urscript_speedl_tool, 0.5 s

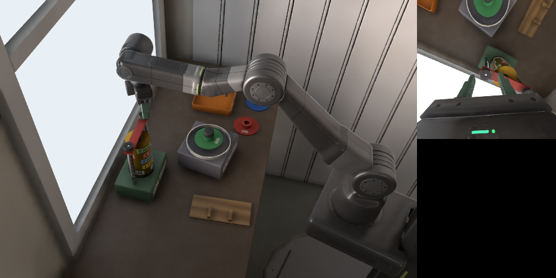R -171 965 977, 0 100 0, 30 0 -95, 52. Camera 1250, 2 75 66, 100 -3 0

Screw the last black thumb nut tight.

speedl(in_tool([0.053, 0.037, -0.125, 0.00, 0.00, 0.00]), a=5)
rq_move(135)
